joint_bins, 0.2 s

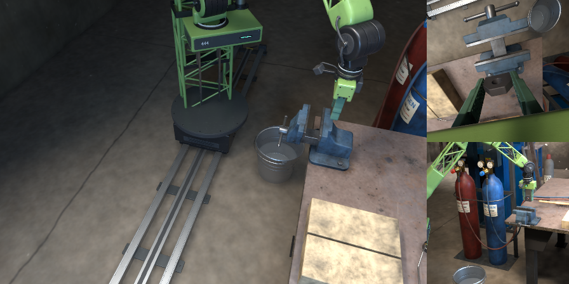R joints -10 41 92 0 47 134, 903 157 182, 0 0 -100, -83 56 0, 49. Torso joints 578. Base. Camera 1519 -404 841, -66 19 -73, 28 96 -1

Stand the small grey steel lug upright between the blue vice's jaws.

132 123 144 128 117 124 99 128 128 128 128
